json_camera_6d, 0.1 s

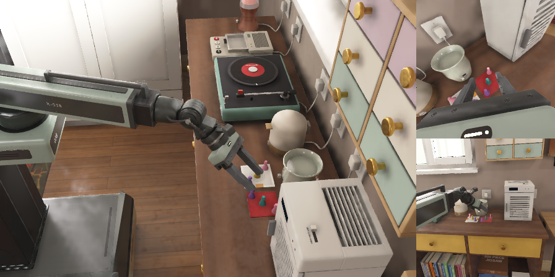R 131 114 1174, 67 70 23, -43 62 -66, 55. Camera 996, -1 -72 -69
{"arm": {"position": [0.131, 0.114, 1.174], "rotation": [0.603, -0.344, -0.720, -0.427, 0.623, -0.655], "gripper": 0.055}}

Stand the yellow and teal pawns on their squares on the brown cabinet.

{"done": true}
